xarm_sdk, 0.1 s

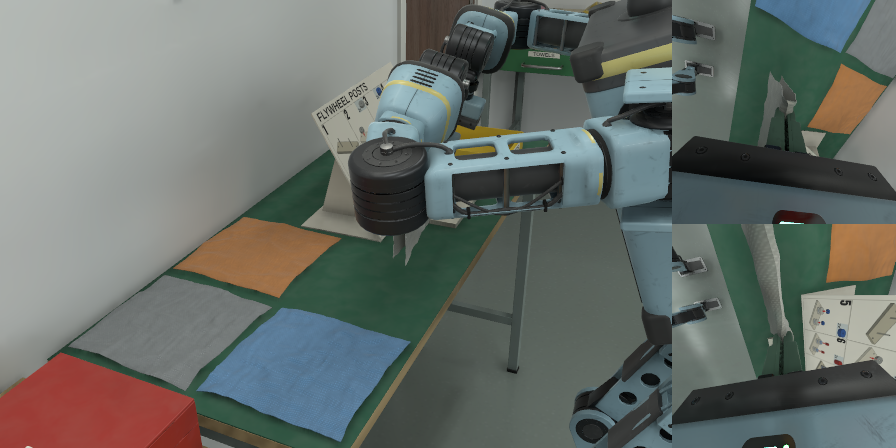R 422 -114 213, 25 -2 -97, 97 2 25, 2. L 424 74 212, 24 0 -97, 97 1 24, 2. Base. Camera 108 1135 721, 35 -82 -46, -93 -37 -4
right.set_servo_cartesian([421.6, -114.5, 212.7, 165.3, 1.2, 91.1])
right.set_gripper_position(16)
left.set_servo_cartesian([424.1, 74.4, 211.6, 165.8, 0.2, 90.8])
left.set_gripper_position(16)
base.move(0.0, 0.0, 0.0)

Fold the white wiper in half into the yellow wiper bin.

right.set_servo_cartesian([421.1, -114.7, 212.9, 165.3, 1.2, 91.2])
right.set_gripper_position(23)
left.set_servo_cartesian([423.6, 74.0, 211.7, 165.8, 0.2, 90.8])
left.set_gripper_position(27)
base.move(-8.1, -22.7, 1.2)
